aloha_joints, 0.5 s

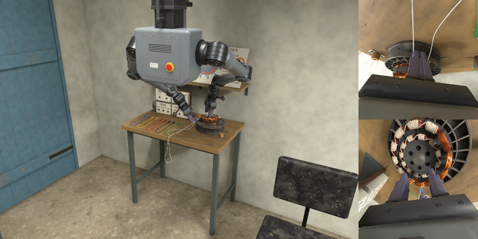R joints 65 14 -97 69 -49 -18 -6, 542 5 139, 21 26 -94, -58 -75 -33, 44. L joints 45 39 -90 93 -24 -31 73, 456 98 88, 37 -33 -87, 67 74 0, 3. Torso joints 596. Base. Camera -1243 -782 869, 80 47 -37, 50 -86 0
[0.784, 0.682, -1.578, 1.626, -0.415, -0.540, 1.267, 0.03, 1.130, 0.238, -1.685, 1.197, -0.848, -0.312, -0.097, 0.47, 0.596, 0.000, 0.000, 0.000]

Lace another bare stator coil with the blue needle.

[0.808, 0.599, -1.547, 1.542, -0.472, -0.530, 1.287, 0.00, 1.115, 0.210, -1.694, 1.140, -0.824, -0.298, -0.122, 0.15, 0.596, 0.000, 0.000, 0.000]
